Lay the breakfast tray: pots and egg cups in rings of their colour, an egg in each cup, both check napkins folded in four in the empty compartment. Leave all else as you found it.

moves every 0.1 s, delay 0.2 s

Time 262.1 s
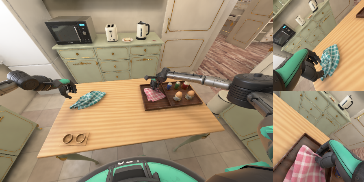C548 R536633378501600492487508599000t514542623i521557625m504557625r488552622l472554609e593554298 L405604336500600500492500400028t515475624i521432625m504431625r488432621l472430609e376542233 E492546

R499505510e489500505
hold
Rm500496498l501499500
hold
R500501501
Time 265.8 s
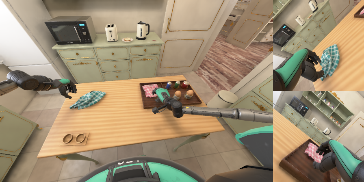C548 R536626350486587548477450584032t515523625i521570625m504571625r488571622l472573609e617558272 L405604336500600500492500400028t515475624i521432625m504431625r488432621l472430609e376542233 E492546

R499506503t500502500i500499500m500498500r500498500l500498500
R499512507500499500500t500503500i500499500m500499500r500497500l500497500
R499518510500498500500t500509498i500496499m500497499
R499520512500498500500t500501500i500501500m500499500
R498518512500498500500t500506499i500497500m500497500
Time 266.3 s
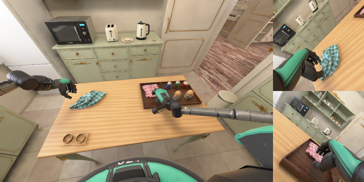C548 R536629352486587548476450583028t515526624i521569625m504569625r488569621l472570609e616559273 L405604336500600500492500400028t515475624i521432625m504431625r488432621l472430609e376542233 E492546

R498513513t500497501i500500501m500499501
R498507513t500502500i500499500m500499500
R497505513t499493501e492502509
R496505514t499491502
R496504514t499489502
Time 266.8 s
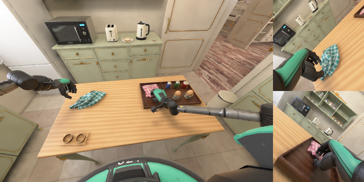C548 R535635359485587547474450583018t516534623i521567625m504567625r488568621l472570609e611563277 L405604336500600500492500400028t515475624i521432625m504431625r488432621l472430609e376542233 E492546

R498505509t499488502m500501500
Rt499487502
Rt499487502
Rt499487503
R501506501t500492502i500501500m500499500r500498500l500498500
R501505503t500500501i500498500r500495500l500495500
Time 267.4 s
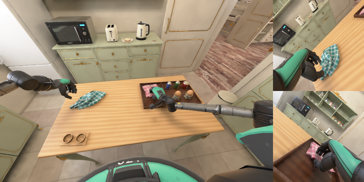C548 R533635363485587547474450583022t515530623i521567625m504568625r488568621l472570609e609564279 L405604336500600500492500400028t515475624i521432625m504431625r488432621l472430609e376542233 E492546

R500504505t500505499i500496499m500497499
Rt501509498i500494499m500496499
R500502503t500508498i500494499m500496499r500498500l500498500
Rt500506498m500497499r500498500l500498500
Rt500505499i500496500m500497500r500497500l500497500
Rt500502500r500497500
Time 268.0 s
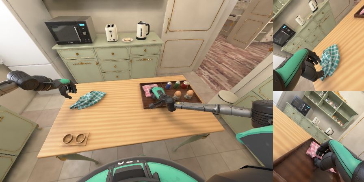C548 R533636363485587547474451583008t516539621i521562624m504563624r488562621l472564609e608564279 L405604335500600500492500400028t515475624i521432625m504431625r488432621l472429609e376542232 E492546

Rt500502500m500498500l500498500
Rt500503499i500497499m500497499r500497500l500497500
Rt500504499i500497499
Rm500498500r500498500
Rl500499500
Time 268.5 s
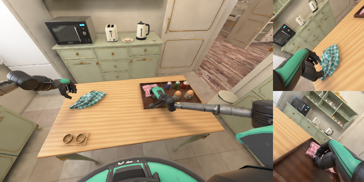C548 R533636364485587547474450583002t516542621i521558624m504560624r488559622l472561609e608564279 L405604336500600500492500400028t515475624i521432625m504431625r488432621l472430609e376542233 E492546

Rt501503499i499497499m500498500r500499500l500499500
Ri499496499r500499500l500498500
R499498499t501504499
R498496498502502501500i500496499r500499500
R497494497504504501500m500499500r500499500
R496494496504504501500i500495499m500498500
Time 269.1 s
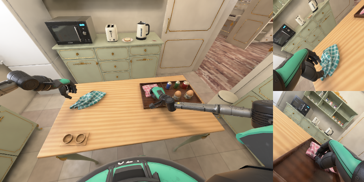C548 R533636363485587547474450583000t516543621i520558624m504557624r488556622l472558609e609564279 L405604336500600500492500400028t515475624i521432625m504431625r488432621l472430609e376542233 E492546

R495495497503505500500t501504499r500499500
R494498498502505500500t501505499r500499500l500499500
R493500499501506500500i500495498m500498499r500498500
R493501499501506500500t501506498i500494498l501498500
R493502499501506500500
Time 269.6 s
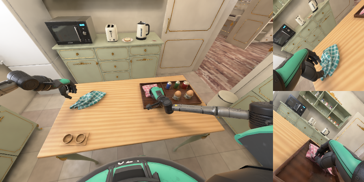C548 R531633362488584553482446582000t516543622i521558625m504556624r488555622l472557609e606567279 L405604336500600500492500400028t515475624i521432625m504431625r488432621l472430609e376542233 E492546

R493502499502506500500
R493502499502506500500
R493501498501506500500m500498500
R495501499501504500500
hold
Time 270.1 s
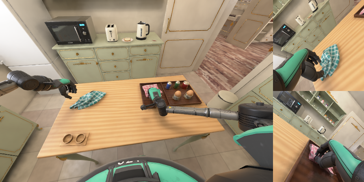C548 R528634362494583556491444582000t516543622i521558625m504556624r488553622l473555609e602572281 L405604336500600500492500400028t515475624i521432625m504431625r488432621l472430609e376542233 E492546

R499500500500501500500t501506498m500497499r500499500
hold
Rl500499500
Rt501507498i499493498
hold
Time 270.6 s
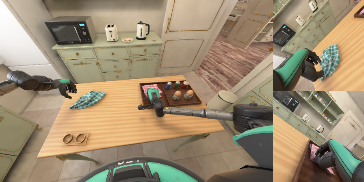C548 R527634362496582557494443582000t516543622i521558625m504555625r488553622l473555609e600572281 L405604336500600500492500400028t515475624i521432625m504431625r488432621l472430609e376542233 E492546

R501500500500499500500
R502500501500497500500t501508497i500492498m500497499r500499500l500499500
R504500502500495500500
R504500503500494500500e507492500
R504500503500494501500r500499500e507492500
R504500502500494501500t501509497m501497499
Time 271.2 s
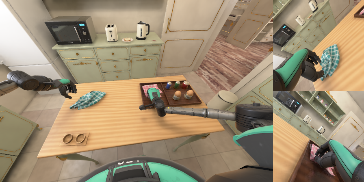C548 R527634362493582556490443582000t516543622i521557626m504555625r488552622l473553609e602571281 L405604336500600500492500400028t515475624i521432625m504431625r488432621l472430609e376542233 E492546

R504500502500494500500
R505500502500493500500i499492497l500499500
R504500502500493500500
R504501502500494500500m500496499
R503501501500496500500
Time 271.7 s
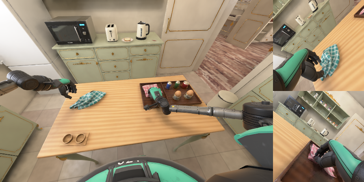C548 R529634363487582555481443580000t516543623i521557626m505554625r488551622l473553609e605568280 L405604336500600500492500400028t515475624i521432625m504431625r488432621l472430609e376542232 E492546

R502500501r500499500
R501500500500499500500t501510496i500491497m500497498
hold
hold
hold
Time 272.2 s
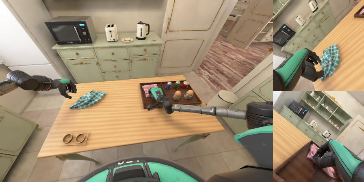C548 R530635364484582554476443579000t516543623i521557626m504554625r488550622l473552609e607567279 L405604335500600500492500400028t515475624i521432625m504431625r488432621l472430609e376542232 E492546

Rt500505498i500494498m500499499r500503500l499502500
Rt500496500i500501499m500505500r500508500l499508500
Rt499489501i500506499m500509500r500509500l500509500
Rt499487502i500507500m500509501r500508500l501510500
Rm500505501r500507500l500507500
Rt500493501r500505500
Rt500493501l500502500
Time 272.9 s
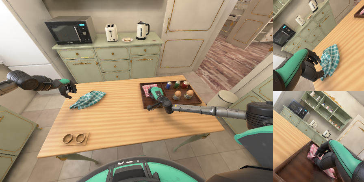C548 R530635364484582555477443579012t515535623i521562625m504563625r488560621l473563609e607567279 L405604336500600500492500400028t515475624i521432625m504431625r488432621l472430609e376542233 E492546

R500501499
R502500494t500493502
R504499487t500493502
R506497482t500493502
R506496481498500500500
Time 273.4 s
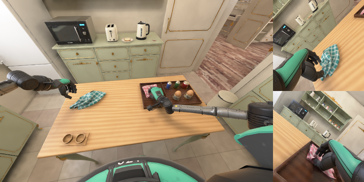C548 R531634363484582555477443579016t515532624i521564625m504563626r488564621l472566609e607567279 L405604335500600500492500400028t515475624i521432625m504431625r488432621l472430609e376542232 E492546

R505492486494500498500
R503487492489500497500
R503479497486500496500t500502499
R504476499483500495500t500504499e508471507
R504477500482499494500
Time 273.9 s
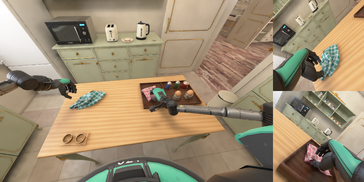C548 R533630355486588546476452584022t515526626i521564625m504563626r488564621l472566609e612562276 L405604336500600500492500400028t515475624i521432625m504431625r488432621l472430609e375542233 E492546

R504479502481499494500
R504482503481500495500
R504482504481500495500t500501500
R504483505481500494500
R504482505481500494500
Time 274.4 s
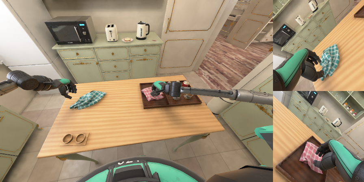C548 R536619355496599513472486595019t515530625i521564625m504563626r488564621l472566609e613548282 L405604336500600500492500400028t515475624i521432625m504431625r488432621l472430609e376542233 E492546

R504483505482500495500
R504484505483500496500
R503487504487500496500
R502490502490500497500e491492510
hold
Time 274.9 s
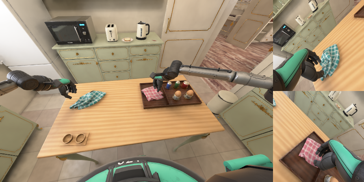C548 R538611357504599484472516595018t515530625i521564625m504563626r488564621l472566609e608542288 L405604335500600500492500400028t515475624i521432625m504431625r488432621l472430609e376542232 E492546

R500497500
hold
R500500500500500500500
Rt500499500i500501500m500501500r500501500l500501500
R499504505501500500500
R499508512503500501500
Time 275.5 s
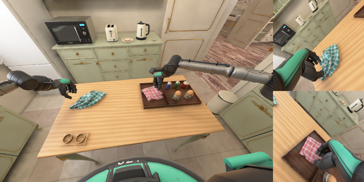C548 R539610357506598480472521594018t515530625i521564625m504563626r488564621l472566609e607541290 L405604336500600500492500400028t515475624i521432625m504431625r488432621l472430609e376542233 E492546

R498516521505499502500
R496522529507499502500
R495526534508499502500
R495528537509500503500
R496528535509500503500
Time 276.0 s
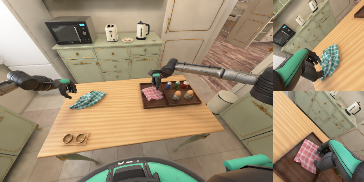C548 R537618369504599488471513595020t515529625i521565625m504564626r488565621l472567609e602546294 L405604336500600500492500400028t515475624i521432625m504431625r488432621l472430609e376542233 E492546

R496527531509500503500e481513510
R497525521
R499524512504500501500
R500521505
R500518501
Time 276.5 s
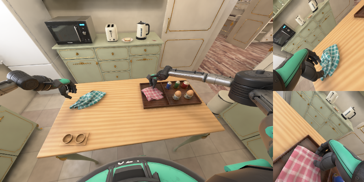C548 R535630382500600498470502595020t515529625i521565625m504564626r488565621l472567609e594551298 L405604335500600500492500400028t515475624i521432625m504431625r488432621l472430609e376542232 E492546

R500511500
hold
R500498499
R499491499
R492482497
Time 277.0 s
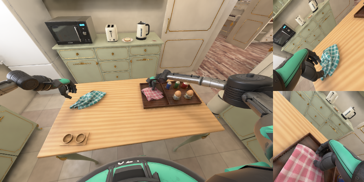C548 R535636383500600500470500595020t515529624i521565625m504564625r488565621l472567609e591555299 L405603336500600500492500400028t515475624i521432625m504431625r488432621l472430609e376542233 E492546

R483478492
R473484486
R468495483
R474508486e489503505
R485517493
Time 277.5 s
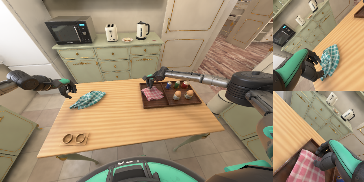C548 R527628379500600500470500596020t515529625i521565625m504564626r488565621l472567609e592552298 L405603336500600500492500400028t515475624i521432625m504431625r488432621l472430609e376542233 E492546

R494519498
R498519498
R500511499
R501504500
R501497499
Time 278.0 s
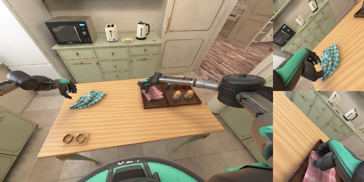C548 R521636376500600500470500595020t515529625i521564625m504564625r488565621l472567609e588556299 L405604336500600500492500400028t515475624i521432625m504431625r488432621l472430609e376542232 E492546

R502488498
R507484489
R514485477
R517495469
R516504469
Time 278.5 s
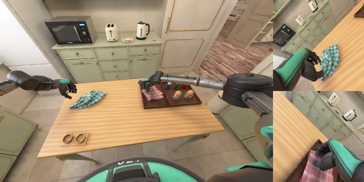C548 R524631371500600500470500595020t515529625i521564625m504564626r488565621l472567609e594554297 L405604335500600500492500400028t515475624i521432625m504431625r488432621l472429609e376542232 E492546

R512512474e515501489
R508513480e510500492
R505511484
R504508486
R503505491
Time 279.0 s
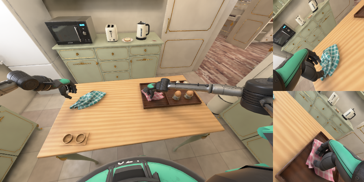C548 R529635360500600500470500595020t515529625i521564625m504564626r488565621l472567609e601554292 L405604336500600500492500400028t515475624i521432625m504431625r488432621l472430609e376543232 E492546

R502502495
R501495498
R501485499t500498500
R504469499
R510457496
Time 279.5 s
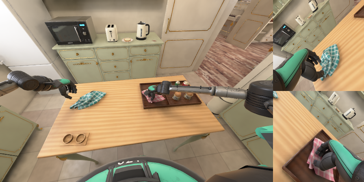C548 R530635357500600500470500595019t515530624i521564625m504565626r488565621l472567609e603554290 L405604336500600500492500400028t515475624i521432625m504431625r488432621l472430609e376542233 E492546

R521454492500499500500
R532457490499498500500
R538463489499497500500
R539467489
R532475490
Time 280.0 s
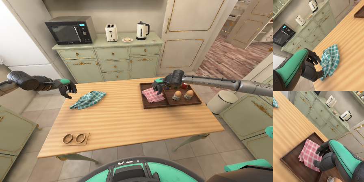C548 R542613353500600500468500595020t515529624i521564625m504564626r488565621l472567609e616543279 L405604336500600500492500400028t515475624i521432625m504431625r488432621l472430609e376542233 E492546

R523481493500499500500
R512490496
hold
hold
hold
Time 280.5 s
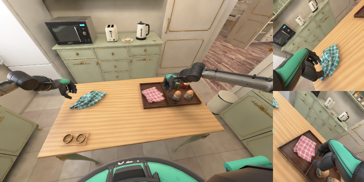C548 R552605349500600500467500594020t515529624i521564625m504564626r488565621l472567609e622539270 L405604336500600500492500400028t515475624i521432625m504431625r488432621l472430609e376542233 E492546

L499504503500498500500t500506500i500494500m500494500r500494500l500494500
L498509506500495500500
L496517511500491500500r500495500l500495500
L494522515500487500500
L494526516500485500500
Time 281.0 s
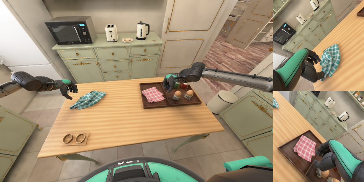C548 R552605349500600500467500594020t515529624i521564625m504564626r488565621l472567609e622539270 L405606337500600500497500400038t515480624i521427625m504426625r488426621l472424609e376543234 E492546

L495526516500484500500
L495525513501487500500
L496524511501491500500
L497522507500495501500
L499518504
